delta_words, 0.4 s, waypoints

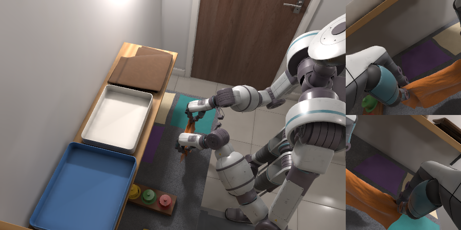R 156 1348 928, -15 99 0, -96 -15 23, 0, tips 20 46 154, 30 59 154, 6 58 154. L 107 1347 745, -13 99 7, 96 15 -22, 0, tips 21 -43 153, 31 -60 154, 6 -58 153. Base. Camera 1522, 3 82 58, 100 -4 0

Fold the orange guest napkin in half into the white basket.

R left 14 up 16 near 4t505533486i498481491m501491495 L left 15 up 16 near 4t504469488i497520491m501507496 B500500500
